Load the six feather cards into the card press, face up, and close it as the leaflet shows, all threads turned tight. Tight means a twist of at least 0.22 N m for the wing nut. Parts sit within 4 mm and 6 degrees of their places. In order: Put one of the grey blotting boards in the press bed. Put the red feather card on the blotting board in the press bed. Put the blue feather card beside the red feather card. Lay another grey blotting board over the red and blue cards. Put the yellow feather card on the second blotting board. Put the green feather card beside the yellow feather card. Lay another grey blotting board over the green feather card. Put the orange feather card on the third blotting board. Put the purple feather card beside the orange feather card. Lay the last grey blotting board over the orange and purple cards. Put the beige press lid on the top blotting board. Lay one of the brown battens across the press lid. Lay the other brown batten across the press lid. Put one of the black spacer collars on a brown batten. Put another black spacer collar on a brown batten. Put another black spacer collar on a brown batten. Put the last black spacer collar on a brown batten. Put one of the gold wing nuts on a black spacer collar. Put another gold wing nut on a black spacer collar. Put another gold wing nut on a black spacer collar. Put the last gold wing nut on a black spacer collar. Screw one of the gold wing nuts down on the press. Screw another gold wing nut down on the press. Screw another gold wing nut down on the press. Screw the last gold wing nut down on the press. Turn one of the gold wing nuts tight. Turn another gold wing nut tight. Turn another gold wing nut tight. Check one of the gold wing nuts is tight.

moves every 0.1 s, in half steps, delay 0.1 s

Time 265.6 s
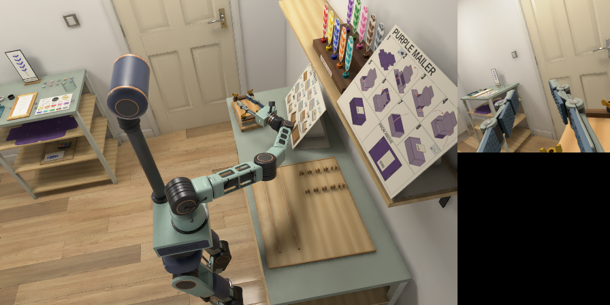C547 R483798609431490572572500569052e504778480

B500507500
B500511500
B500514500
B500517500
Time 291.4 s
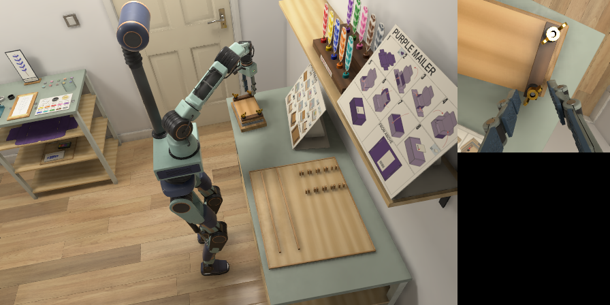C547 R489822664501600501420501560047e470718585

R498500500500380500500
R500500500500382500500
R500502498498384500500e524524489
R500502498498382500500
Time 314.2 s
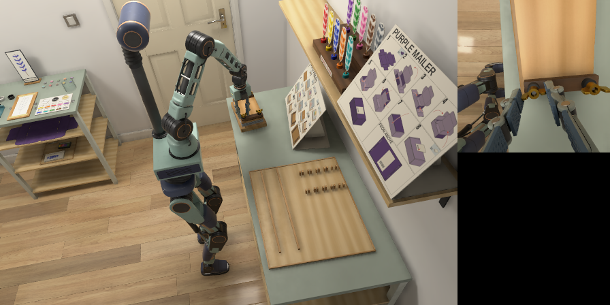C547 R479821614500600500594500533036e447685566

R500500500500610498500
R498500500500604498500e464498527
R498500500500564498500
R498500500500522498510
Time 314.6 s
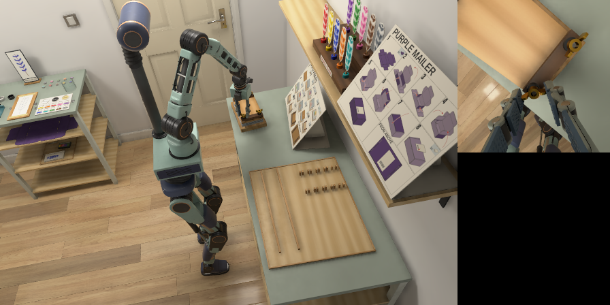C547 R479821614500600500590500457036e441685571

hold
R500500500
hold
hold
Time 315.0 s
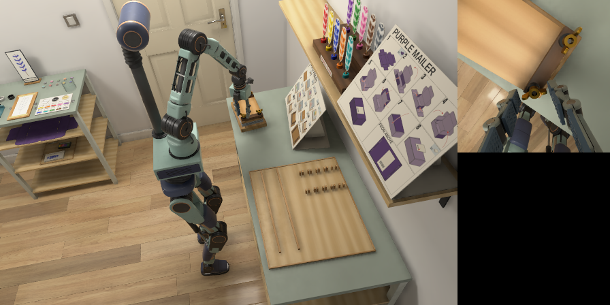C547 R479821614501600500589499454047e440685572

hold
R500500500498450500500
R500500500498400500500
R502500500500382502500
R500500500500380502500
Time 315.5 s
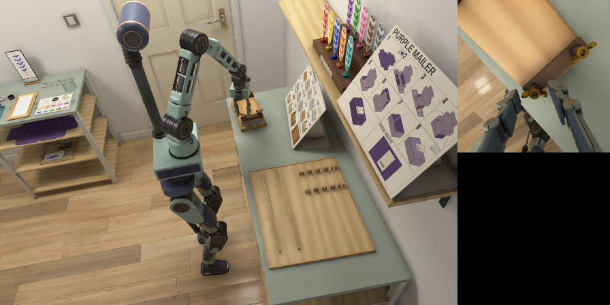C547 R479821614501600499599499488047e442685570

R500500502500382500500
R498500502500382500500
R500500500500382502500
R500502500500384502500
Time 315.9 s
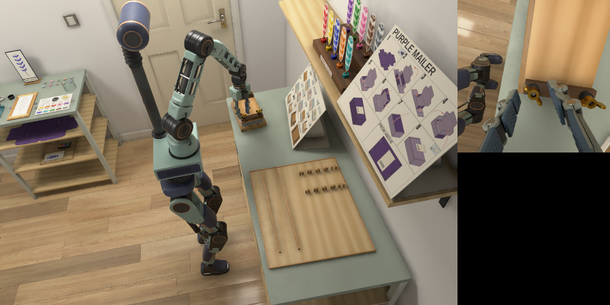C547 R479821614501600500570499571047e447685566

R500500500500382500500
R498500500500382500500
R498500500500382502500
R500500500500382502500e536512473
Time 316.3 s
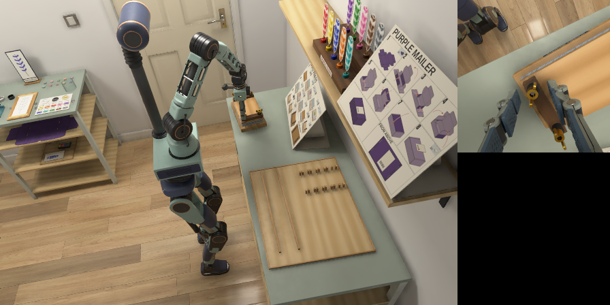C547 R479821614501600500489500599047e453686561

R500500500500382500500
R500500500500384500500
R498500500500382500500
R500500500500384500500
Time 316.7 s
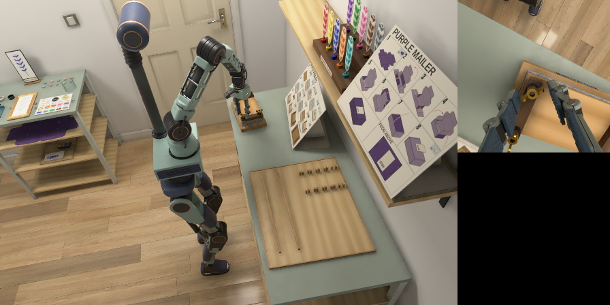C547 R479821614501600500415501553047e460688556

R500502498498382500500e539522471
R500500500498382500500
R500500500500384502500
R500500498500384502500
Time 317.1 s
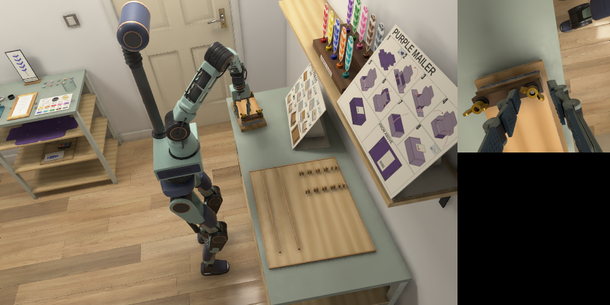C547 R479821614501600500406501466047e467692550

R502500498500384500500
R500500500500380500500
R500502500500382500500
R502502498500384502500e540538474
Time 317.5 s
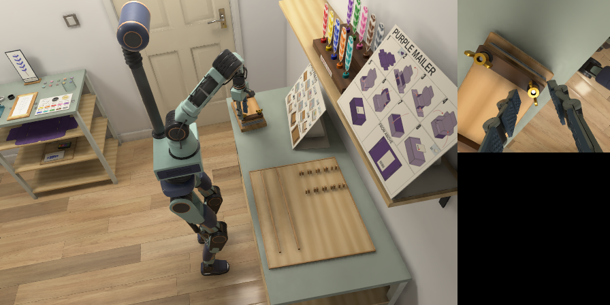C547 R479821614501600500467501406047e475698544

R500500498498384502500
R502500500500384500500
R500500500500380500500e531540478
R500500498500390500500
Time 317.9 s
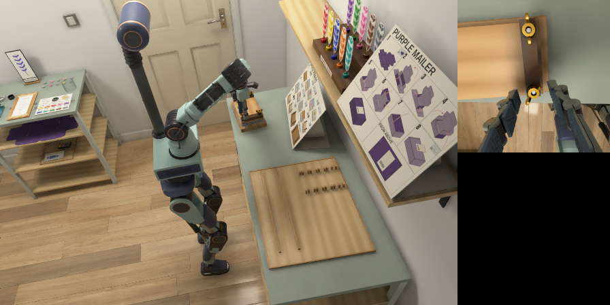C547 R479821614500600500553500415047e482706539

R500502500500432500500
R500502500500478500500
hold
R500500500500500500500
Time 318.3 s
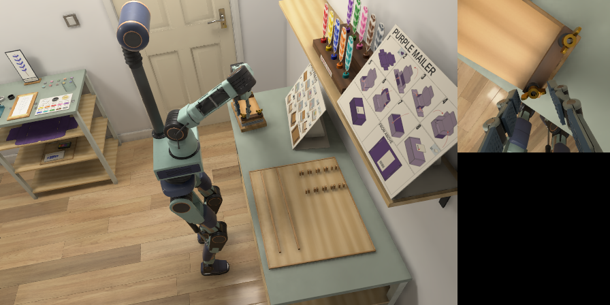C547 R479822614501600500589499453047e486711536

hold
R500500502500500500480
hold
R500500500
hold
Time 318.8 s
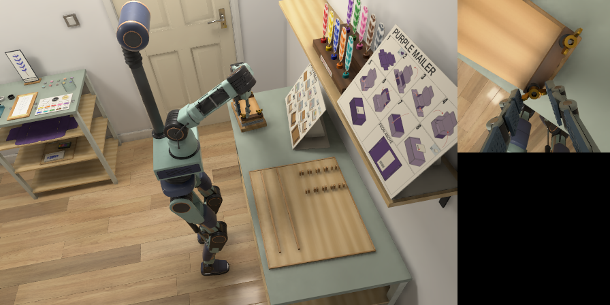C547 R479822614501600500589499454037e486711536

R498500500500508500500
R498500500500548500500
R498498500500588500500e480474511
R498498500500608500500
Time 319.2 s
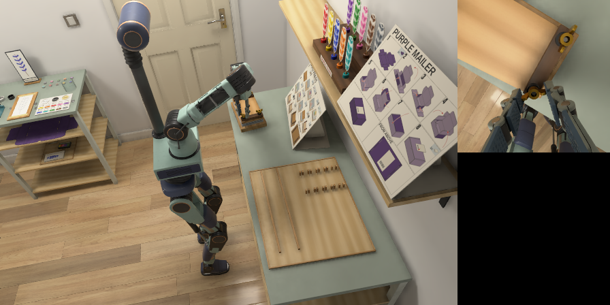C547 R479822614501600500581499441036e485709537

R496498499500610500500
R496498501500610498500
R496498501500612498500e469466522
R496498501500612500500
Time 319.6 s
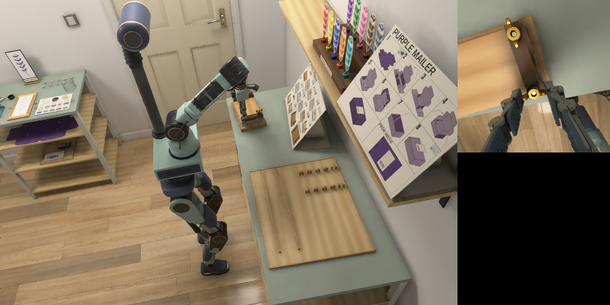C547 R479822614501600500511500401036e479702541

R496500501502610500500
R493500503502610500500
R495498503502612500500
R495498503500612500500
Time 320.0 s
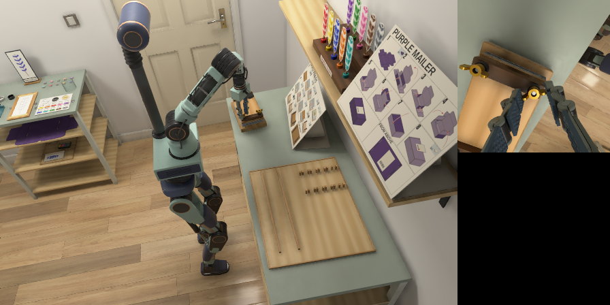C547 R479822614501600500433501426036e472695547

R495500505500612500500e468480526
R495498505500612498500
R495498505502612498500
R497498506502610498500
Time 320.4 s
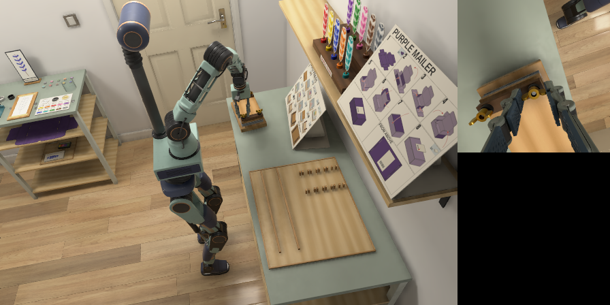C547 R479822614501600499400501502036e464691552

R497500506502612498500
R497500506500612498500
R497500506500610498500e474490523
R499500506500610498500
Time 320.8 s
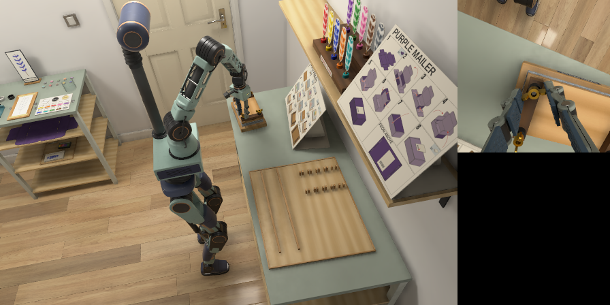C547 R479822614501600500435501576036e457688558

R499500506502612500500
R499500506502610498500
R499500504500612498500
R499500504502612498500
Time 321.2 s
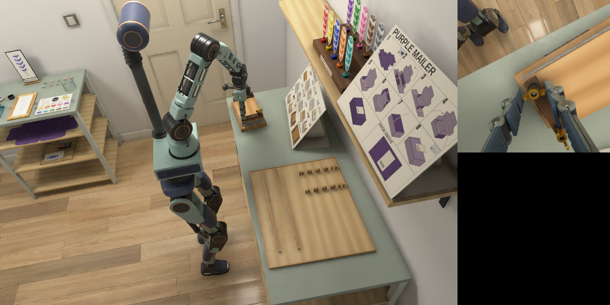C547 R479822614501600500512500599036e452686562

R499498504502610498500
R500498502502610498500
R500498502502612498500
R500500502500610498500
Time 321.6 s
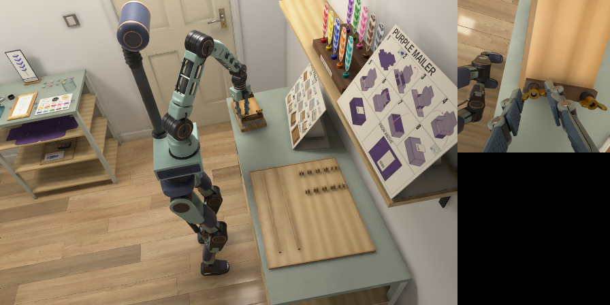C547 R479822614501600500583500556036e446685567

R500500502500610498500e479500517
R498500502500612498500
R498500500500602498500e461500529
R498500500500562498500
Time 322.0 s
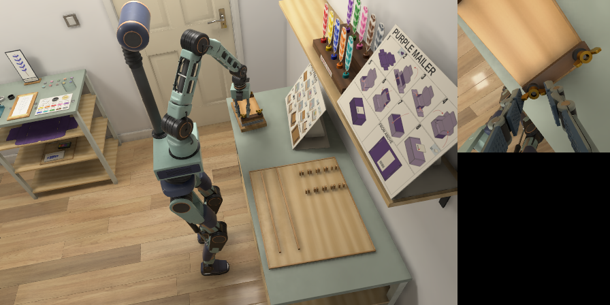C547 R479822614500600500597500475036e441685571

R498498502500522500510
hold
R498500500
hold
